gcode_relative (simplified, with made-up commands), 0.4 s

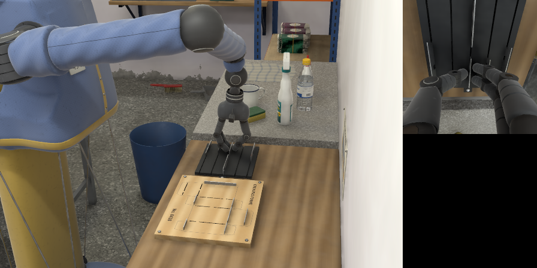R 567 229 35, -8 -1 -100, -98 -16 8, 9, tips 0 -16 176, 15 15 178, -15 15 178. Base. Camera 1135 -1424 936, -34 83 -44, 93 36 -4

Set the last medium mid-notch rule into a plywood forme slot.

G91 G1 X0.0 Y0.0 Z0.0 A0.0 B0.0 C0.0 S0.0
M100 (thumb) 0.0 4.0 -0.1
M100 (index) 0.0 -4.8 0.1
M100 (middle) 0.0 -4.6 0.1
